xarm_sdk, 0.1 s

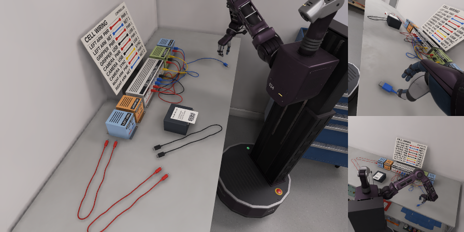R 80 -510 72, -2 19 -98, 99 16 1, 28, tips 12 19 104, 20 60 105, 6 59 105, -8 34 55, -18 33 50. Base. Camera 795 551 831, -23 -64 -73, -94 34 0
arm.set_servo_cartesian([80.0, -510.0, 71.9, 179.5, -10.8, 99.3])
arm.set_gripper_position(293)
arm.move_thumb(12.4, 19.2, 104.3)
arm.move_index(20.3, 59.8, 105.3)
arm.move_middle(5.7, 59.4, 104.9)
arm.move_ring(-8.4, 33.9, 55.3)
arm.move_little(-17.8, 33.4, 49.6)
base.move(0.0, 0.0, 0.0)

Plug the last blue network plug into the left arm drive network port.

arm.set_servo_cartesian([78.6, -511.1, 68.3, 180.0, -10.8, 100.6])
arm.set_gripper_position(295)
arm.move_thumb(12.5, 19.1, 104.3)
arm.move_index(20.3, 60.3, 105.3)
arm.move_ring(-8.4, 34.0, 55.2)
arm.move_little(-18.4, 33.3, 49.0)
